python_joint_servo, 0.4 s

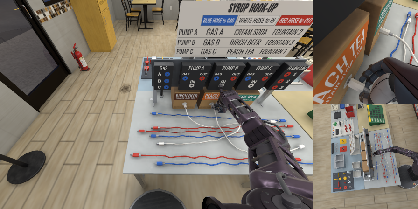R joints 42 47 -39 53 42 -62 110, 569 -458 60, 46 33 -82, -12 -90 -43, 12, tips 7 28 103, 21 55 105, 6 50 106, -8 35 47, -19 34 43. Torso joints 722. Base. Head -9 49. Camera 127 -15 661, 65 -10 -75, -15 -99 0
arm.servo_j([0.730, 0.817, -0.673, 0.927, 0.739, -1.089, 1.918])
arm.gripper.move(0.012)
arm.move_thumb(0.007, 0.028, 0.103)
arm.move_index(0.021, 0.055, 0.105)
arm.move_middle(0.006, 0.050, 0.106)
arm.move_ring(-0.008, 0.035, 0.047)
arm.move_little(-0.019, 0.034, 0.043)
torso.move(0.722)
base.move(0.000, 0.000, 0.000)
head.move(-0.152, 0.848)

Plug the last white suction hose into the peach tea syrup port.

arm.servo_j([0.733, 0.814, -0.672, 0.923, 0.738, -1.085, 1.916])
arm.gripper.move(0.046)
arm.move_thumb(0.012, 0.011, 0.104)
arm.move_index(0.020, 0.067, 0.105)
arm.move_middle(0.005, 0.069, 0.105)
arm.move_ring(-0.008, 0.034, 0.052)
arm.move_little(-0.017, 0.033, 0.049)
head.move(-0.152, 0.847)
